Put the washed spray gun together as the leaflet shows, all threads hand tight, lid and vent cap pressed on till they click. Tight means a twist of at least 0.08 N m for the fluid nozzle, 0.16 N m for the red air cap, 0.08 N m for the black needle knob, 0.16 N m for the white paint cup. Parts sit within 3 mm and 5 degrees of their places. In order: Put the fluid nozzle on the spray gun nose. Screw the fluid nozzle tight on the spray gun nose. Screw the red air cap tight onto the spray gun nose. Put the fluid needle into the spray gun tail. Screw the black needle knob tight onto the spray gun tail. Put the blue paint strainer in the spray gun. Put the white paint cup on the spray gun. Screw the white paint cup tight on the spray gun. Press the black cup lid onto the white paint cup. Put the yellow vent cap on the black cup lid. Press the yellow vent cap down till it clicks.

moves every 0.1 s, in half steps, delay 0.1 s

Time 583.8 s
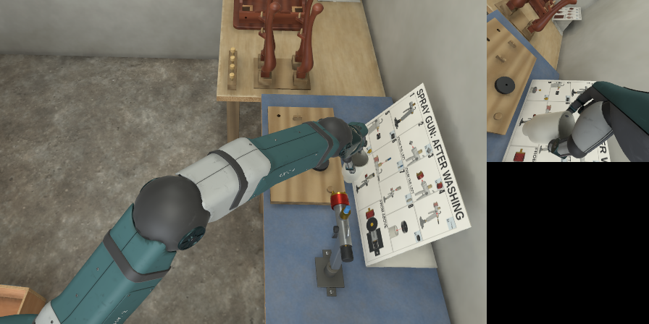C556 R571693382535593489546493589031t515514625i515575625m506544563e477620309

R490396415500510500500
R476406411498510503500
R464424409493508508500
R456446413492506509500
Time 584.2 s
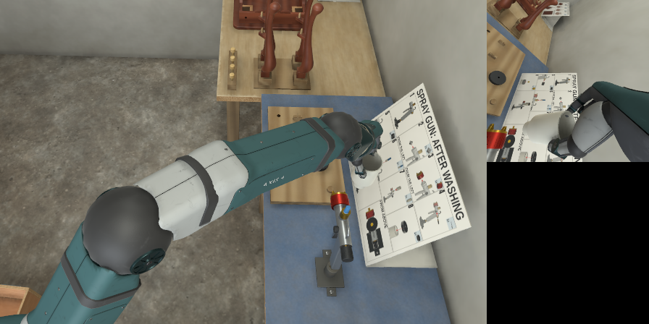C556 R567672365534593486552493585031t515514625i515575625m506544563e467607297

R466482433492506509500
R477512456496504507500
R492518479
hold
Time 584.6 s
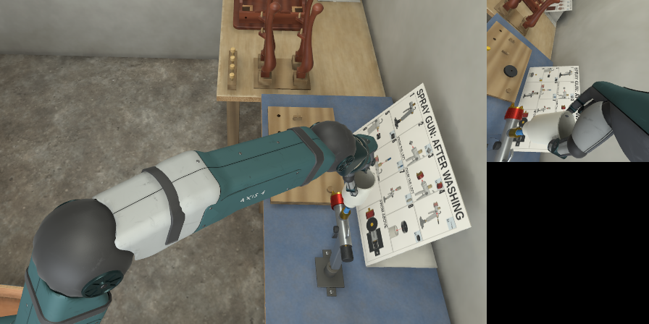C556 R560670353530594482555499584031t515514625i515575625m506544563e459600290

R500502496499500502500
hold
R500502500499500502500
R500510500497498501500
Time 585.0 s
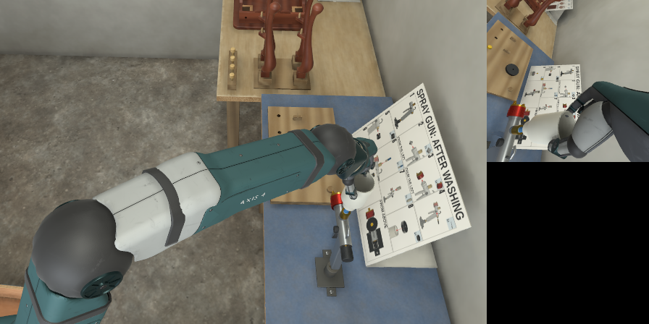C556 R560670352529594481555500584031t515514625i515575625m506544563e459600289

R500520500496494500500
R500530500496496500500
R500534500
R500530500
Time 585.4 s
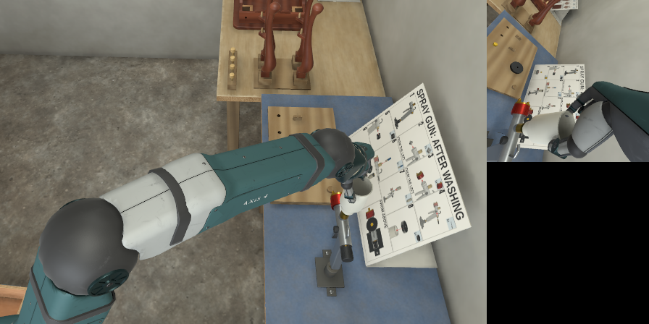C556 R560675352529594480553502585031t515514625i515575625m506544563e460600290

R500524500
R500520500
R498522499
R500522500
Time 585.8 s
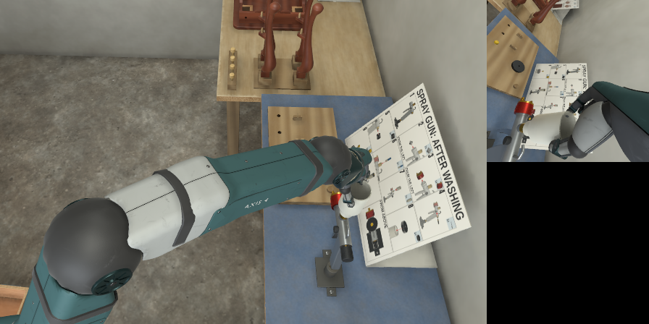C556 R560679351529593480553502585030t514514625i515575625m506544563e461601291

hold
hold
hold
Rt500505499i501494499
Rt500501500i500501500
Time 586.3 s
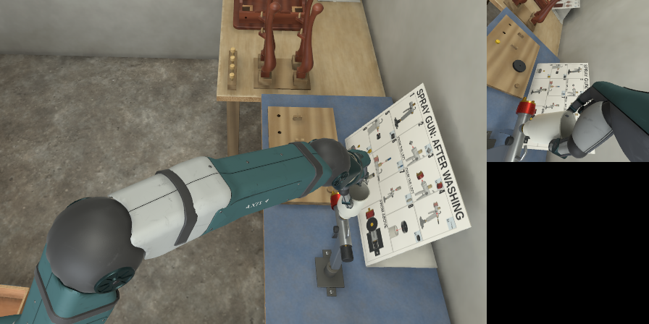C556 R560680352529593480553502585030t515515624i515575625m506544563e462601291

Rt500498500i500502500
Rt500496500i500504500
Rt500493500i500507500m500499503
Rt500496500m500499506
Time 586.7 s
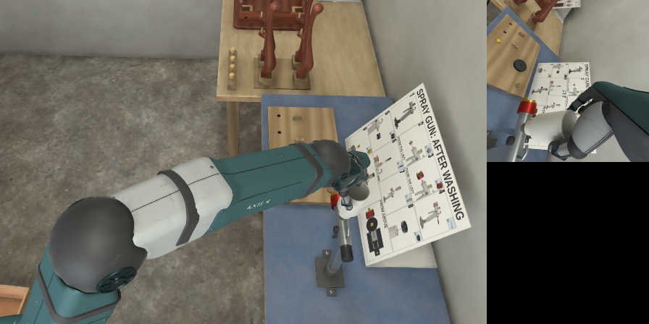C556 R560681352529593480553502585035t514512624i515579625m506544563e462601291

Rt501499500m500499507
Rm500500506
R482496510502498501500m500500505
R454490526505498503500
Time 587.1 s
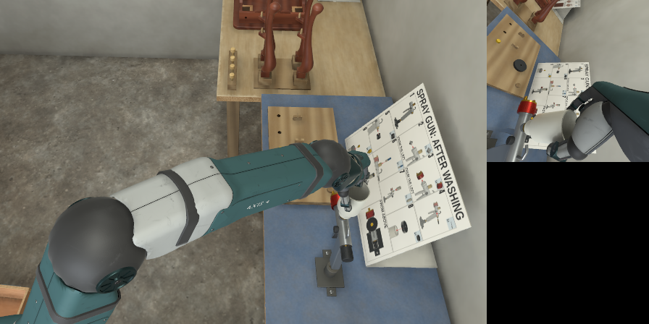C556 R560681352529594480553502585039t515509624i515584625m506543571e462601291

R440488511505500503500m500500502
R448492467503504502500
R490498450501508503500
R548500478499508502500
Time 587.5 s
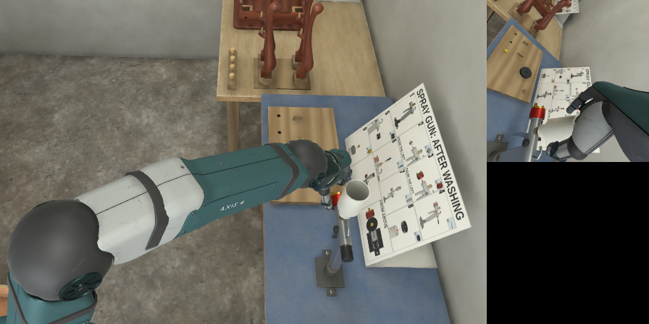C556 R549679350528594482554500584039t515509624i515584625m506543574e455598288

R575502484499510502500
R565504441500516500500i498496500
R548502435500514500500i498492500
R547500488500506500500i500489501
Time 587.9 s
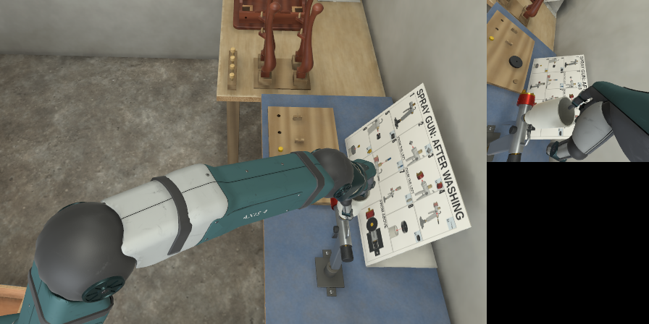C556 R561679343525595480561501579043t515509624i514592625m506543574e459599288

R555502549500498500500i501491500
R551504575500492500500i501499500
R510500557500490500500i500502500
R450498521501492498500i500503500
